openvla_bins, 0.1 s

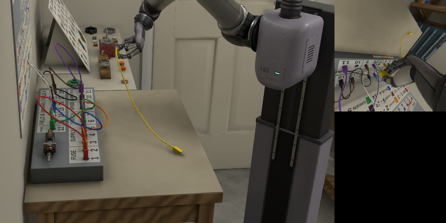R -157 -193 1833, -88 47 3, 42 80 -43, 7, tips 12 29 104, 20 48 106, 5 50 105, -9 36 47. Base. Camera 1700, 5 -90 -42

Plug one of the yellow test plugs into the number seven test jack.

120 133 117 114 135 139 0 128 128 128 128 128 128 128 128 128 128 128 128 128 128 128
